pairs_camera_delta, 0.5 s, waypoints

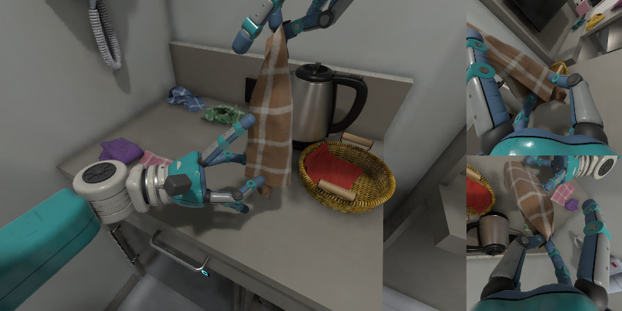R 56 -144 245, -36 42 83, -68 -73 7, 0, tips 0 -6 123, 75 0 122, 0 8 123, -75 0 122. L 32 26 346, 98 -12 13, 18 65 -74, 22, tips 0 18 123, 96 0 109, 0 -17 123, -95 0 110. Base. Head 13 41. Camera 531, 0 -75 -66

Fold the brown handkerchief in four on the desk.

R: thumb thumb_x=+0 thumb_y=+8 thumb_z=-5 index index_x=+0 index_y=+0 index_z=+0 middle middle_x=+0 middle_y=-13 middle_z=-8 ring ring_x=-1 ring_y=+0 ring_z=+0 | L: position x=+0 y=+0 z=+0 grip=-17 thumb thumb_x=+0 thumb_y=-9 thumb_z=+0 index index_x=-1 index_y=+0 index_z=+1 middle middle_x=+0 middle_y=+9 middle_z=+0 ring ring_x=-1 ring_y=+0 ring_z=-1 | base forward=+0 left=+0 turn_left=+0.0 | head pan=+0.1 tilt=+0.1
